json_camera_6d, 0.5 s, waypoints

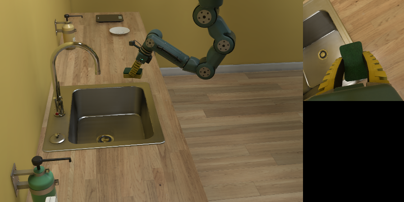R -101 -156 1802, -50 70 51, 12 -53 84, 50. Base. Camera 1822, 2 -85 -53
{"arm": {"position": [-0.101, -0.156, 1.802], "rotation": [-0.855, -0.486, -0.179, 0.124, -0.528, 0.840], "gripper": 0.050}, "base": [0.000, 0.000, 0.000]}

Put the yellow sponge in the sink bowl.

{"arm": {"position": [-0.131, -0.121, 1.745], "rotation": [-0.849, -0.496, -0.184, 0.124, -0.524, 0.842], "gripper": 0.048}, "base": [0.000, 0.000, 0.000]}
